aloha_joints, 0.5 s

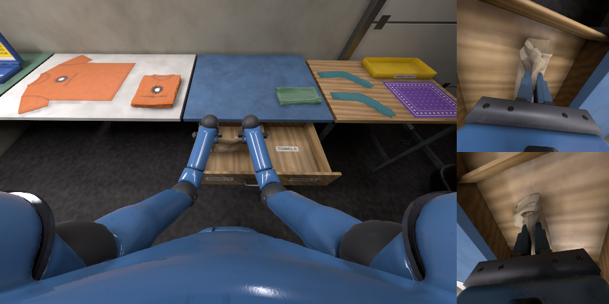R joints -14 26 82 -4 -92 -74, 635 -96 776, 29 0 -96, -96 6 -29, 14. L joints -15 27 81 -4 -91 -72, 636 80 775, 29 0 -96, 96 5 29, 11. Torso joints 573. Base. Head 0 57. Camera 100 0 1485, 54 0 -84, 0 -100 0
[-0.269, 0.464, 1.412, -0.076, -1.590, -1.263, 0.11, -0.239, 0.448, 1.440, -0.068, -1.599, -1.286, 0.14, 0.573, 0.000, 0.000, 0.000, 0.001, 0.999]

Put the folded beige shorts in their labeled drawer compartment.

[-0.280, 0.404, 1.411, -0.064, -1.589, -1.246, 0.07, -0.244, 0.386, 1.438, -0.056, -1.594, -1.276, 0.08, 0.573, 0.000, 0.000, 0.000, 0.003, 0.999]
